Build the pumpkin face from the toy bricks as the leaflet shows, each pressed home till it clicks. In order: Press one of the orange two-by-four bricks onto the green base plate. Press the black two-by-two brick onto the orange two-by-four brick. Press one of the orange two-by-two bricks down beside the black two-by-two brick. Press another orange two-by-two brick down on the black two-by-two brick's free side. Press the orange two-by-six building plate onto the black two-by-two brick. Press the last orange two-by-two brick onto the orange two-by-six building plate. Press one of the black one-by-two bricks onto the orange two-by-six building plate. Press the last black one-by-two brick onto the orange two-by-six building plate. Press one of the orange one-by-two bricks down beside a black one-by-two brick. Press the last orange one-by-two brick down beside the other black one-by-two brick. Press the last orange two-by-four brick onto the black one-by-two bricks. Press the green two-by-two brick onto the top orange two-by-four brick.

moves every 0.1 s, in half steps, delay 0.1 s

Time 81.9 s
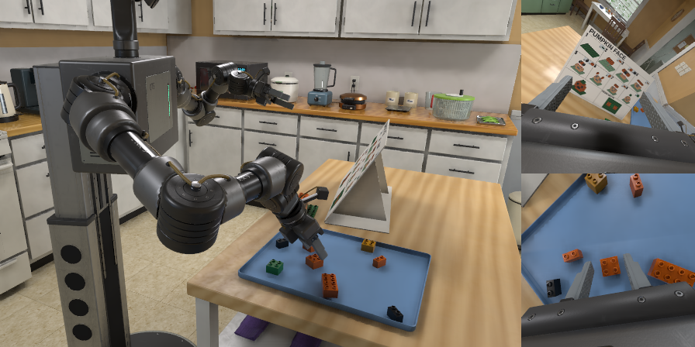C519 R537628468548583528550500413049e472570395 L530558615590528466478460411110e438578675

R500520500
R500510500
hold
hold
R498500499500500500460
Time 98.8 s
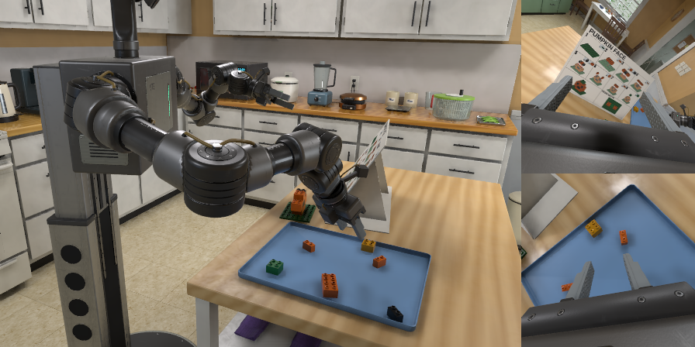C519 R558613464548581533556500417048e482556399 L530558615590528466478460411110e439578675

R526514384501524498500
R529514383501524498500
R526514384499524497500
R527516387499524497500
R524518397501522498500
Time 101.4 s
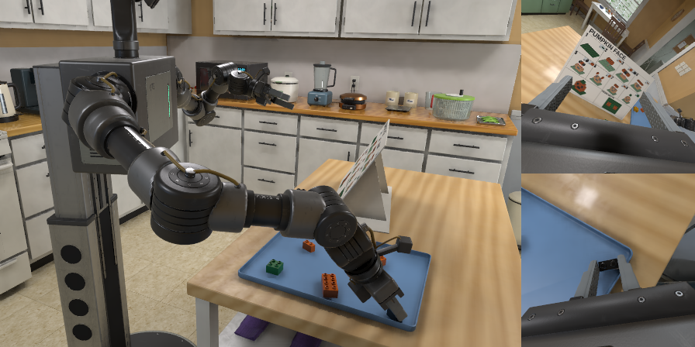C519 R571632418558580517527500404030e471564391 L530558615590528466478460411110e439578675

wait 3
R500474500
R498448504
R492430527500494500500
R483430556499486502500
R475448586499480502500
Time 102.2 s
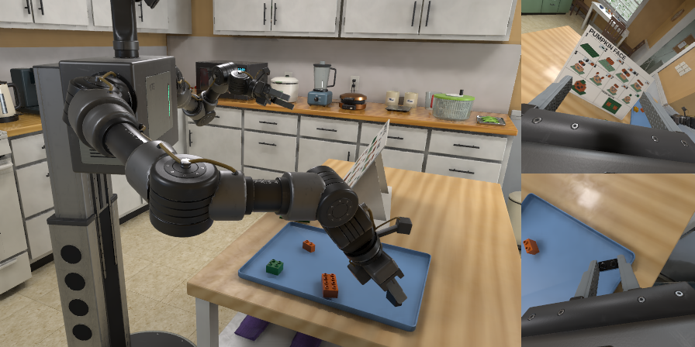C519 R569621421558580518530500405030e471560389 L530558615590528466478460411110e439578675

R470470605500476500500
R466486614500474500500
R466488614502474501500e522494519
R464488614502474501500
R465486616500472500500
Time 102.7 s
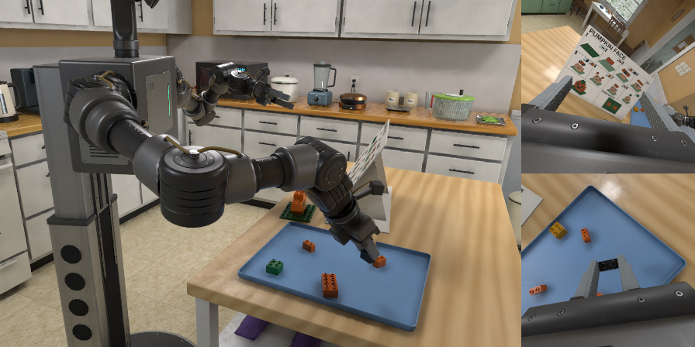C519 R561614448552580530549500413030e474557392 L530558615590528466478460411110e438578675

R463488615500474500500
R466488614502474501500
R464490614502474501500
R464490614500474500500
R464490614500474500500
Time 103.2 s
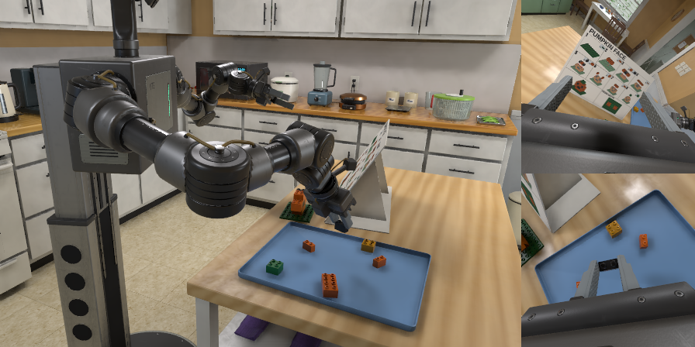C519 R552611479544580542569500427030e483557401 L530558615590528466478460411110e438579674

R464490614500474500500
R464490614500474500500
R464492614500474500500
R462494613499474502500
R462494613500472500500
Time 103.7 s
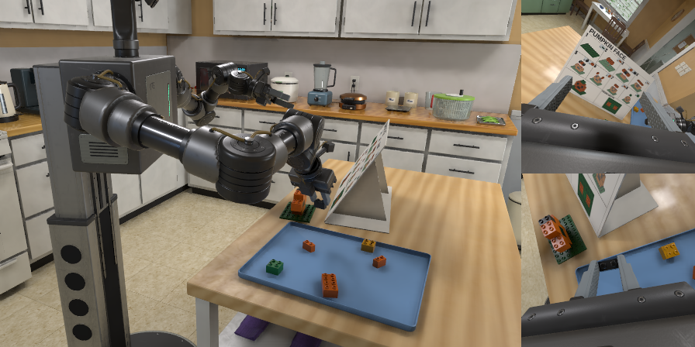C519 R543609509533580550584500445030e493557416 L530558615590528466478460411110e438579674

R465494612500474500500
R463496611502474501500
R466504601502476501500
R472512584500480500500
R481520555500488500500
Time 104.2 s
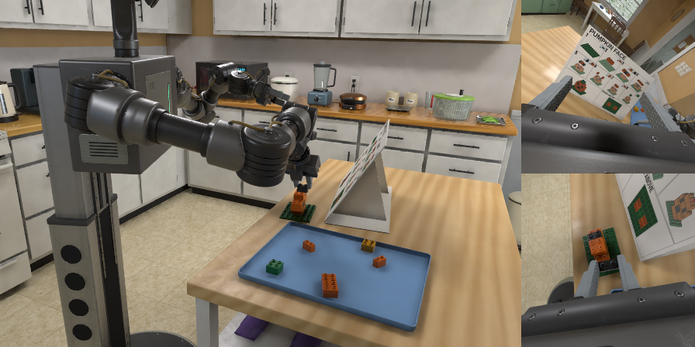C519 R534609537520580557594500466030e502557437 L530558615590528466479460411110e438578674

R491524529500494500500
R497518507
hold
R501500498
hold
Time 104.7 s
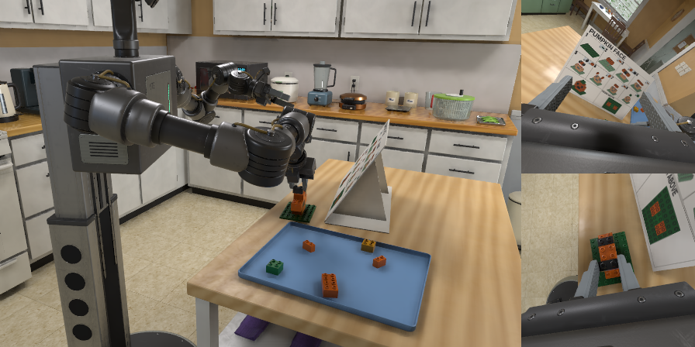C519 R532613542518580557595500470030e502560444 L530558615590528466478460411110e438579674

R499502502
R500512500
R500522500
R500524500
R500520500
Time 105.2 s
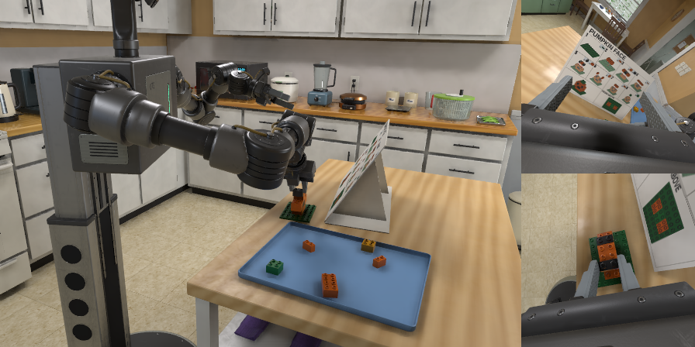C519 R532616543518580557595500470030e502561444 L530558615590528466478460411110e438579674

R500512500
R499506502
R499504502
hold
R500502500
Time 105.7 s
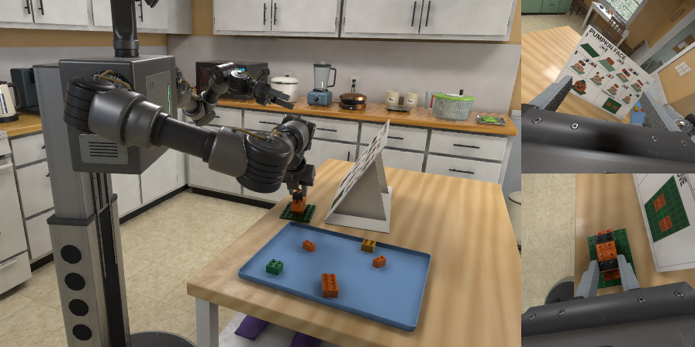C519 R532618543518580557595500470030e502563445 L530558615590528466478460411110e438579674

R500502500
R500504500
hold
R500504500
R500506500
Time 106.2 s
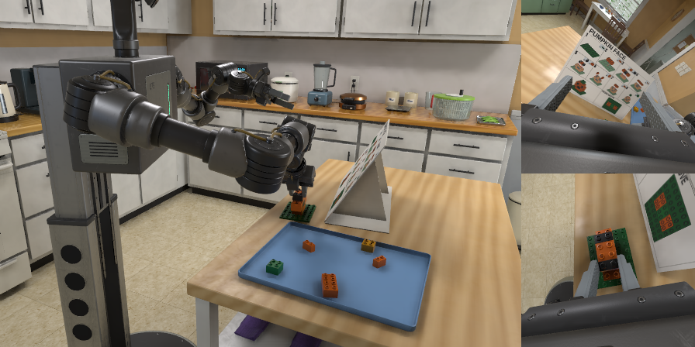C519 R532619543518580557595500470030e502564445 L530558615590528466478460411110e438579674

R501508498
R501512498
R501514498
R499512497497498501500
R499512497
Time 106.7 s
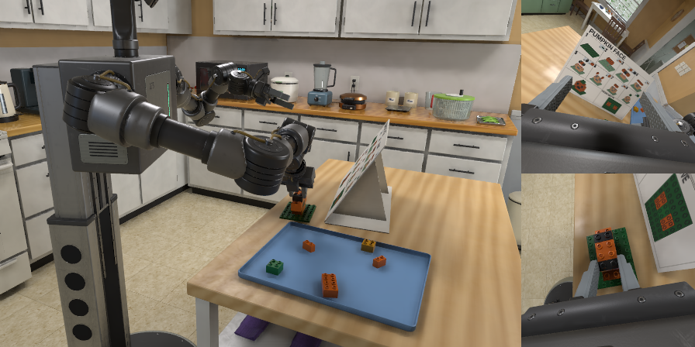C519 R532620543518580558595500470030e501565444 L529558615590528466478460411110e438579674

R499512497497500501500
hold
hold
R501506498
R501502498500500500518
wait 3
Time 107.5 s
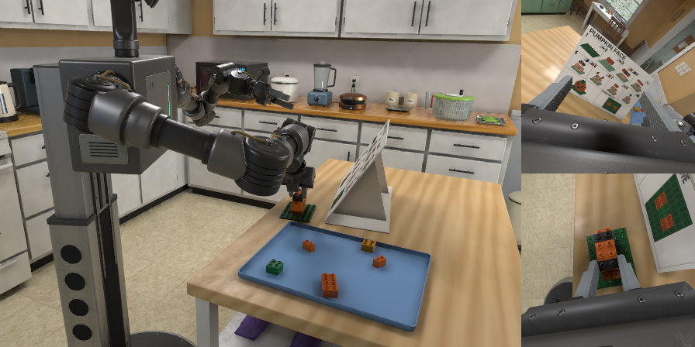C519 R532620543518579558596500471038e501565444 L530558615590528466478460411110e438579674

hold
hold
R500496500
R500478500
R499458497
R500438482500506500500
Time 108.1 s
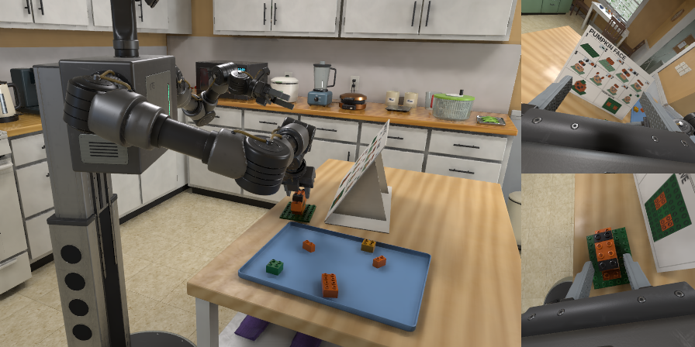C519 R532618543518580558596500470048e502564444 L530558615590528466478460411110e438579674

R503434461497512501500
R507458433497522501500
R508492409497530501500
R509512396497534501500
R511518392496534503500
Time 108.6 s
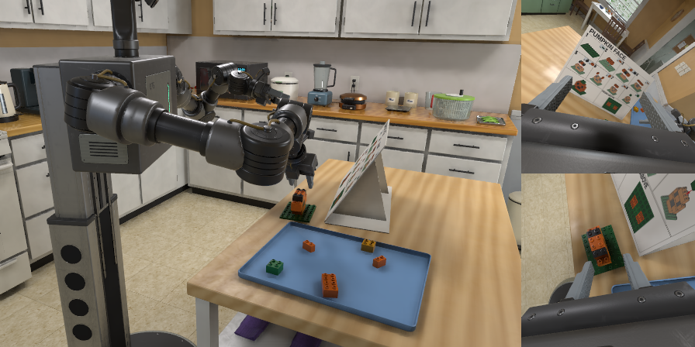C519 R533607530526581553590500457048e501557434 L530558615590528466478460411110e438579674

R509522396498532504500
R508524398497532501500
R507530400497532501500e464508435
R507534401496532503500e465508439
R507536415498526504500e467510449
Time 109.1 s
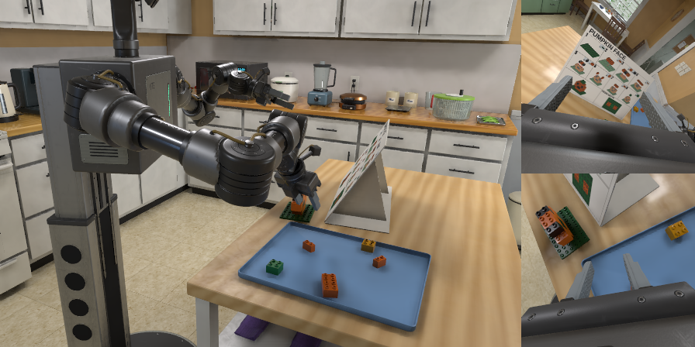C519 R536613503539582542573500432048e492559415 L530558615590528466478460411110e438579674

R507536435499520502500
R504534460499514502500
R500528480
R501516494498502499500
hold
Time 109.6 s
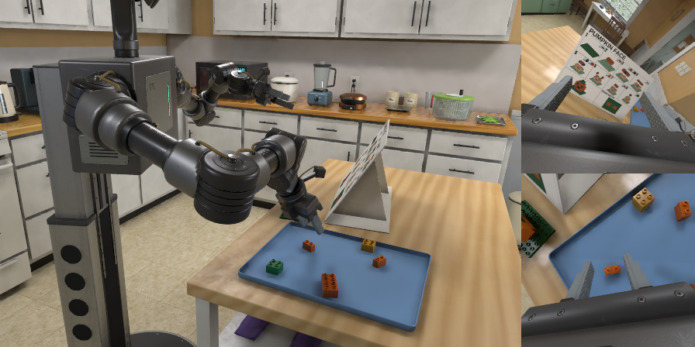C519 R537622488544583534561501421048e486563406 L530558615590528466478460411110e438578675

hold
hold
hold
R500514500
R499528502500498500500
R499538502
